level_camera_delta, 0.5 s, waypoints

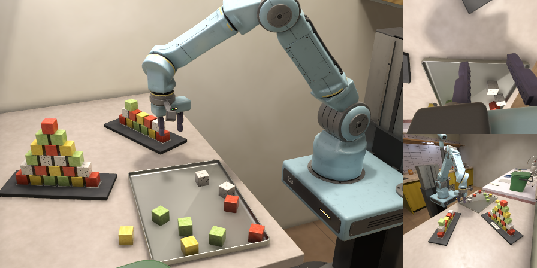R -107 563 1142, -1 100 0, 86 1 51, 46. Base. Camera 1543, 0 45 89, 100 0 0

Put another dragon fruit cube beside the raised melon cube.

R588539373500525499500
